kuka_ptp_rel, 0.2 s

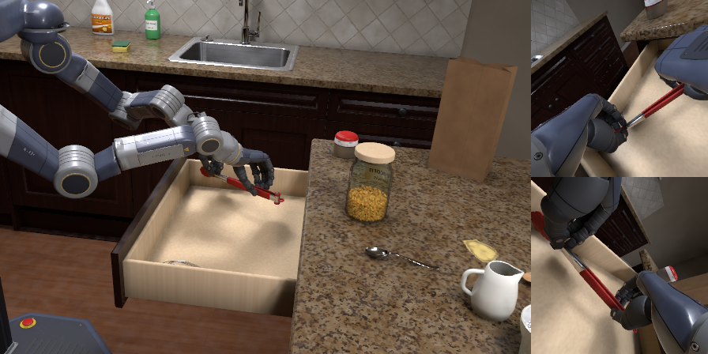R joints -35 54 17 48 8 -55 -54, 649 146 89, 36 2 -93, 40 90 17, 9, tips 15 34 124, 20 58 125, 4 58 126, -12 56 120, -27 55 109. L joints 43 48 -75 103 12 -103 94, 519 220 89, 14 -13 -98, -59 -81 2, 3, tips 17 -39 122, 22 -57 125, 5 -56 125, -12 -62 121, -28 -89 109. Torso joints 526. Camera 782 -1088 723, -8 90 -44, 99 12 6

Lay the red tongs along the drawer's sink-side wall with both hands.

R: PTP_REL {A1 2.36, A2 3.26, A3 0.18, A4 -9.85, A5 6.48, A6 3.41, A7 -10.85}
R: GRIP(0.0)
L: PTP_REL {A1 -3.28, A2 -1.76, A3 -0.10, A4 -3.64, A5 -2.99, A6 -1.39, A7 6.52}
L: GRIP(0.0)
